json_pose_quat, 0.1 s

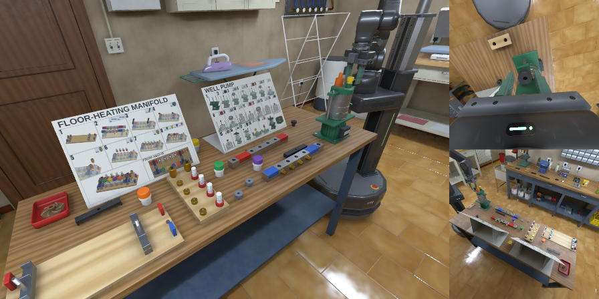R 377 254 1038, 0 0 -100, -19 98 0, 43. Base. Camera 1131 1086 1297, -16 -84 -52, -98 21 -4
{"arm": {"position": [0.377, 0.254, 1.038], "rotation": [0.001, 0.097, -0.995, 0.002], "gripper": 0.043}, "base": [0.000, 0.000, 0.000]}

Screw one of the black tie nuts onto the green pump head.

{"arm": {"position": [0.377, 0.255, 1.038], "rotation": [0.001, 0.235, -0.972, 0.003]}}
